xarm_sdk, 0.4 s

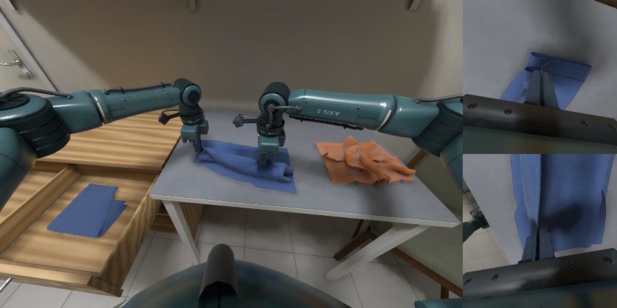R 484 -125 251, 9 -2 -100, 98 -15 9, 3. L 576 91 236, 9 -1 -100, 98 -16 9, 3. Base. Head -3 41. Camera 113 -5 609, 75 -4 -66, -5 -100 0
right.set_servo_cartesian([483.5, -124.6, 250.6, 174.8, 0.2, 81.3])
right.set_gripper_position(19)
left.set_servo_cartesian([576.3, 91.4, 235.8, 175.0, -0.3, 81.0])
left.set_gripper_position(22)
base.move(0.0, 0.0, 0.0)
head.move(-3.0, 41.4)

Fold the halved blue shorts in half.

right.set_servo_cartesian([513.4, -127.9, 301.3, 169.3, 0.5, 81.2])
left.set_servo_cartesian([598.8, 91.4, 264.8, 169.6, -0.4, 81.0])
left.set_gripper_position(5)
